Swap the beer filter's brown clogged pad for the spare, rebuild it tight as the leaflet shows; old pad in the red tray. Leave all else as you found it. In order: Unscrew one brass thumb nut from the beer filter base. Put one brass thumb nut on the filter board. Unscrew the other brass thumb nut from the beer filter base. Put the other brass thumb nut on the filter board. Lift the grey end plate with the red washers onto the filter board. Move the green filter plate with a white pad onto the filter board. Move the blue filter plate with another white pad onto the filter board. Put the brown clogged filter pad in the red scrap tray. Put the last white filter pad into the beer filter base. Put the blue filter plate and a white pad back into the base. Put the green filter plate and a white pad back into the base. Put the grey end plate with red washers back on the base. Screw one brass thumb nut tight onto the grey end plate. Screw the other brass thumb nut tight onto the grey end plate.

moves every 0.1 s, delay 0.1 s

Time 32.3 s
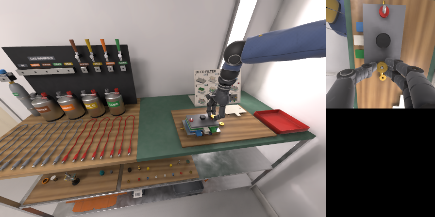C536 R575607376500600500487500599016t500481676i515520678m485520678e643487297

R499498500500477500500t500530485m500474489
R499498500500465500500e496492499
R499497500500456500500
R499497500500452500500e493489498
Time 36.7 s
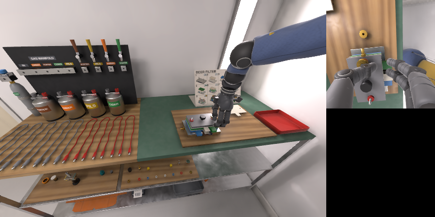C536 R576606365499600501498501400023t500480674i515525678m485525678e642476288

R503500523t500492503
R486499520t500494502e483500519
R475498512t500498500
R469498503
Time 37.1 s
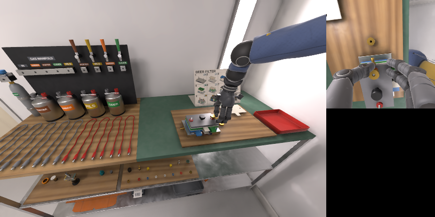C536 R579606373499600500497500400031t500472677i515525678m485525678e639477291

R471499491t500504499
R478499482t500506499
R495499477t500506499
R511499478e515500484
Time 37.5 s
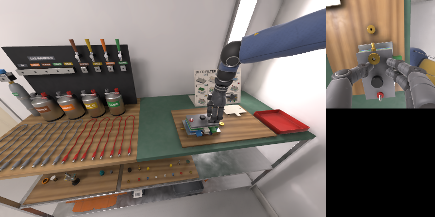C536 R568606370500600500497500400031t500472677i515525678m485525678e637476293

R522499485t500501500e516500483
R529499495
R529500509t500495501
R522501519t500492502
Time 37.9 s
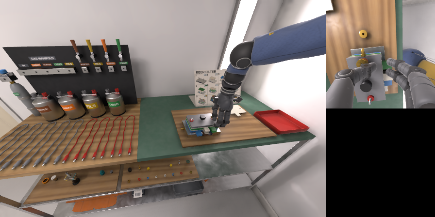C536 R576606365500600501498501400023t500479675i515525678m485525678e642476288

R504500523t500491502
R485499521
R474498513t500499500
R470497503e484499514
